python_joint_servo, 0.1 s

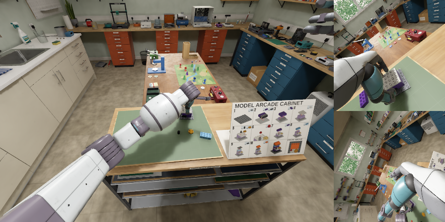R joints 26 60 38 136 -111 83 -54, 519 -417 618, 72 69 -12, 61 -70 -38, 119, tips 21 -14 152, 30 130 154, 6 130 155. L joints 63 3 -59 80 15 -80 50, 774 -187 84, 4 0 -100, -99 13 -4, 39, tips 22 -17 145, 22 -99 146, 9 -54 93. Torso joints 546. Camera 141 -6 670, 72 -5 -69, -7 -100 0
right.servo_j([0.452, 1.053, 0.655, 2.373, -1.931, 1.445, -0.950])
right.gripper.move(0.119)
right.move_thumb(0.021, -0.014, 0.152)
right.move_index(0.030, 0.130, 0.154)
right.move_middle(0.006, 0.130, 0.155)
left.servo_j([1.105, 0.059, -1.024, 1.392, 0.261, -1.389, 0.875])
left.gripper.move(0.039)
left.move_thumb(0.022, -0.017, 0.145)
left.move_index(0.022, -0.099, 0.146)
left.move_middle(0.009, -0.054, 0.093)
torso.move(0.546)

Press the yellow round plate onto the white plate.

right.servo_j([0.452, 1.054, 0.654, 2.375, -1.932, 1.446, -0.948])
left.servo_j([1.100, 0.097, -1.025, 1.470, 0.327, -1.372, 0.782])
